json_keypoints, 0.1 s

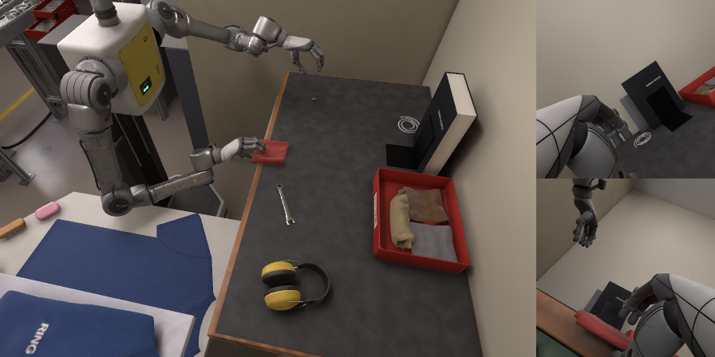R 536 -56 926, 86 27 -43, 43 7 90, 44, tips 14 21 134, 25 81 135, 6 81 135, -11 80 132. L 697 213 1139, 49 -11 -86, -86 8 -50, 45, tips 14 -20 134, 25 -81 135, 6 -81 135, -11 -82 132. Base. Camera 741 -883 1820, -12 61 -78, 98 19 -1
{"right": {"points": [432.8, -87.8, 978.0, 522.4, -58.2, 897.3, 549.8, -53.7, 954.5], "thumb": [13.8, 21.3, 133.8], "index": [24.9, 81.0, 135.4], "middle": [6.4, 81.5, 135.3], "ring": [-11.1, 80.1, 131.6]}, "left": {"points": [637.7, 226.5, 1242.7, 668.9, 216.0, 1122.9, 724.5, 210.8, 1155.3], "thumb": [13.6, -20.4, 133.9], "index": [24.8, -81.1, 135.3], "middle": [5.9, -81.1, 135.2], "ring": [-11.3, -81.6, 131.5]}, "base": [0.0, 0.0, 0.000]}

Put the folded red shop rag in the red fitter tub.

{"right": {"points": [433.1, -87.8, 980.3, 523.2, -58.5, 901.5, 548.4, -54.1, 952.3], "thumb": [13.8, 24.5, 133.6], "index": [24.9, 76.0, 135.4], "middle": [6.4, 76.4, 135.3], "ring": [-11.1, 75.8, 131.6]}, "left": {"points": [637.8, 226.4, 1242.7, 669.0, 215.9, 1122.9, 724.6, 210.7, 1155.2], "thumb": [13.4, -19.6, 133.9], "index": [24.7, -81.2, 135.3], "middle": [6.0, -81.2, 135.1]}}
